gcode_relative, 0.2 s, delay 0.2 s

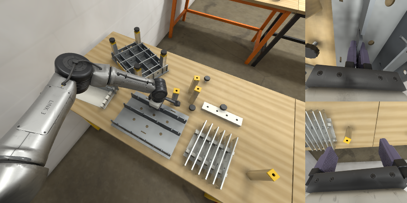R 480 -450 309, 0 0 -100, 0 -100 0, 94. L 547 136 45, -1 0 -100, -99 11 1, 5. Base. Head 23 60. Camera 221 26 704, 46 19 -87, 39 -92 0

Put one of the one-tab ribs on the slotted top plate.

T2 G91 G1 X-2.0 Y0.9 Z-3.5 A0.0 B0.0 C0.0 S0.0
